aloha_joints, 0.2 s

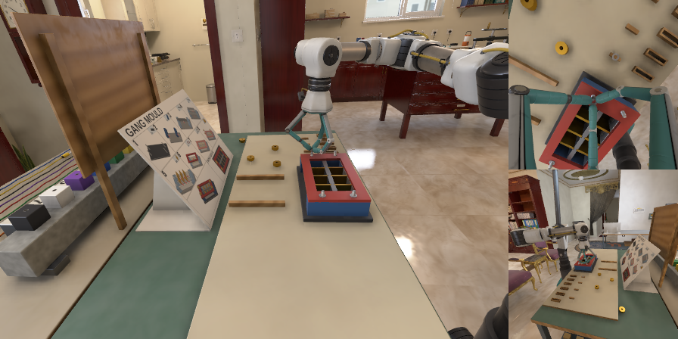R joints 71 102 -59 117 -84 91 29, 363 -458 69, 4 -1 -100, -98 21 -5, 9, tips 0 -9 166, 10 6 168, -10 5 167. Torso joints 257. Base. Camera 605 230 417, -8 -88 -47, -99 12 -6
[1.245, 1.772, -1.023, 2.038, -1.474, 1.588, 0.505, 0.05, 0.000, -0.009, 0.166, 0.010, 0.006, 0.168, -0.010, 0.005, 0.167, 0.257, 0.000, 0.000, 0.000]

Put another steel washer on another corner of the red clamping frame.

[1.240, 1.770, -1.028, 2.040, -1.478, 1.579, 0.508, 0.00, 0.000, -0.002, 0.163, -0.002, 0.001, 0.161, 0.003, 0.000, 0.160, 0.257, 0.000, 0.000, 0.000]
